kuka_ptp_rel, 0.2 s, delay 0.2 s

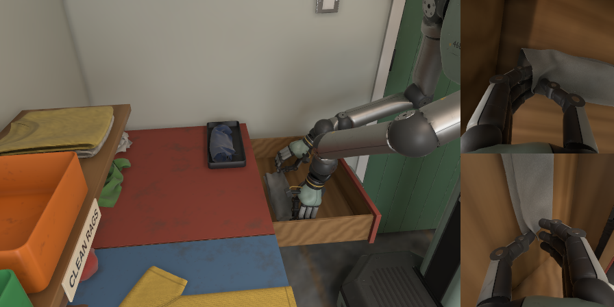R joints -14 13 2 89 -9 -33 14, 518 -324 700, 67 -2 -74, 74 0 67, 5, tips 0 -13 145, 23 11 147, 0 10 146, -23 11 147. L joints 60 0 -111 61 -47 -30 -112, 523 -39 696, 28 -2 -96, 17 -98 7, 6, tips 0 13 145, 23 -10 147, 0 -10 146, -23 -10 146. Torso joints 815. Base. Camera 797 797 1511, -5 -84 -54, -100 8 -3

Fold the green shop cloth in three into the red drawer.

R: PTP_REL {A1 0.13, A2 0.01, A3 0.01, A4 0.02, A5 -0.06, A6 -0.15, A7 0.04}
R: GRIP(11.0)
R: SET_thumb({thumb_x 0.0, thumb_y -1.9, thumb_z -0.5})
R: SET_index({index_x 0.0, index_y 1.8, index_z -0.3})
R: SET_middle({middle_x 0.0, middle_y 2.3, middle_z -0.9})
R: SET_ring({ring_x 0.0, ring_y 1.7, ring_z -0.6})
L: PTP_REL {A1 0.04, A2 0.12, A3 0.00, A4 0.07, A5 0.03, A6 0.04, A7 -0.06}
L: GRIP(12.3)
L: SET_thumb({thumb_x 0.0, thumb_y 2.0, thumb_z -0.2})
L: SET_index({index_x 0.0, index_y -1.6, index_z 0.1})
L: SET_middle({middle_x 0.0, middle_y -1.6, middle_z -0.9})
L: SET_ring({ring_x 0.0, ring_y -1.4, ring_z -0.9})
